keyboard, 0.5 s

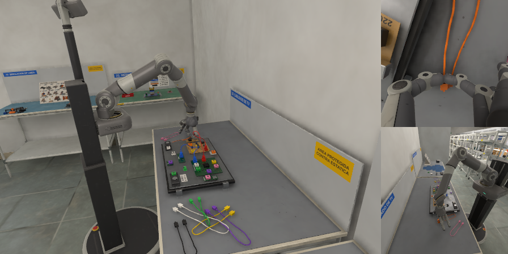R -37 719 1645, -4 100 5, -58 -6 81, 0, tips 0 -12 157, 30 115 165, 0 7 161, -30 115 165. Base. Camera 739, -2 36 93, 100 6 0

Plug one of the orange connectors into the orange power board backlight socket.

> d64 r35 w61 q6 thumb 0 -2 1 index 0 -11 6 middle 0 3 2 ring 0 -12 7
